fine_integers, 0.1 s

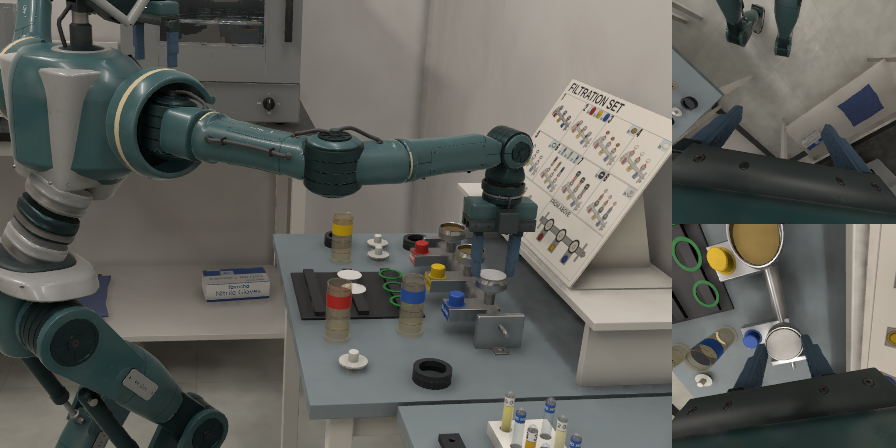R 396 -652 876, 0 0 -100, 79 -61 0, 48. L 308 185 1120, 0 0 -100, 0 100 0, 110. Base. Camera -724 -1324 1391, 69 64 -33, 69 -72 5
39643,-65159,87610,-28206,-13830,66,4776,30842,18457,111973,3,31414,2,11000,0,0,0

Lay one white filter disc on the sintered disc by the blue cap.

39653,-65163,87528,-28211,-13834,72,5071,30845,18456,111967,3,31415,4,11000,-14,12,-2
